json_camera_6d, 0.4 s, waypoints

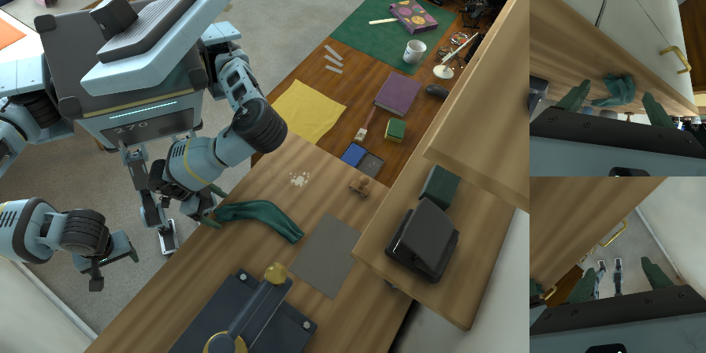R -362 217 859, -5 53 85, -90 36 -27, 80. L -133 99 1040, 63 47 62, 11 -84 53, 92. Base. Camera 1827, 4 -53 -85
{"right": {"position": [-0.362, 0.217, 0.859], "rotation": [0.443, 0.772, -0.456, -0.895, 0.355, -0.270], "gripper": 0.080}, "left": {"position": [-0.133, 0.099, 1.040], "rotation": [-0.766, 0.262, 0.587, 0.114, -0.843, 0.526], "gripper": 0.092}, "base": [0.000, 0.000, 0.000]}

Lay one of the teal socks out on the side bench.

{"right": {"position": [-0.362, 0.217, 0.860], "rotation": [0.445, 0.772, -0.453, -0.894, 0.355, -0.274], "gripper": 0.080}, "left": {"position": [-0.134, 0.106, 1.051], "rotation": [-0.767, 0.262, 0.586, 0.115, -0.842, 0.527], "gripper": 0.092}, "base": [0.000, 0.000, 0.001]}
